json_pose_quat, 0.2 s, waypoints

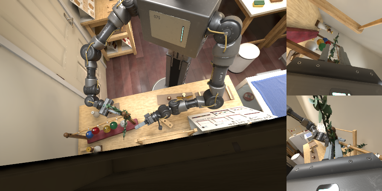R 602 -91 289, -14 99 -8, 99 14 -3, 7. L 619 35 202, 85 -52 -8, 22 20 96, 30. Base. Camera 655 253 1104, -25 -30 -92, -51 85 -14
{"right": {"position": [0.602, -0.091, 0.289], "rotation": [0.520, -0.489, -0.548, -0.436], "gripper": 0.007}, "left": {"position": [0.619, 0.035, 0.202], "rotation": [0.633, 0.584, 0.447, 0.242], "gripper": 0.030}, "base": [0.000, 0.000, 0.000]}

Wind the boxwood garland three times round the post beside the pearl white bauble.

{"right": {"position": [0.603, -0.092, 0.289], "gripper": 0.004}, "left": {"position": [0.653, 0.022, 0.203], "rotation": [0.661, 0.601, 0.378, 0.242]}}
